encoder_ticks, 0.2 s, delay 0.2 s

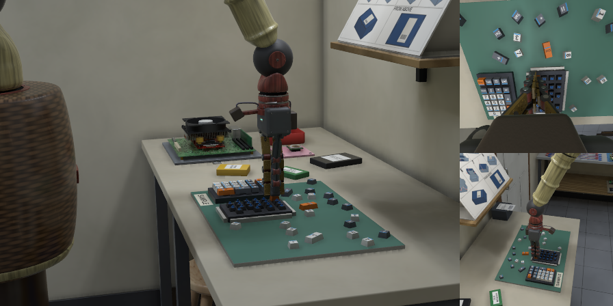R joints 5 40 32 83 0 25 -3, 607 -54 52, -1 0 -100, -5 -100 0, 0. Torso joints 374. Base. Camera 131 -1502 483, 25 94 -23, 96 -26 -3
2110,2502,2412,2993,2050,2337,2017,0,374,0,0,2048

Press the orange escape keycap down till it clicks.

2109,2481,2415,3008,2046,2332,2025,18,373,0,0,2048
